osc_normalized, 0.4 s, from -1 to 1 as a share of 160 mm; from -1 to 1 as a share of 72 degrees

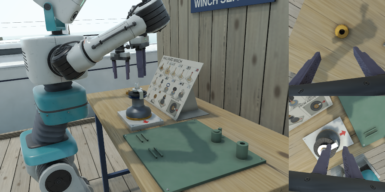R 381 -137 230, 0 0 -100, -72 -69 0, 30. L 515 379 116, -1 0 -100, 50 -86 0, 88. Base. Camera -129 -1034 429, 48 83 -28, 86 -51 -5

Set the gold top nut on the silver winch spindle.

[-0.026, -0.554, -0.015, 0.000, 0.000, 0.000, 0.53, 0.247, -0.003, -0.389, -0.003, -0.002, 0.256, -0.11, 0.000, 0.000, 0.000]
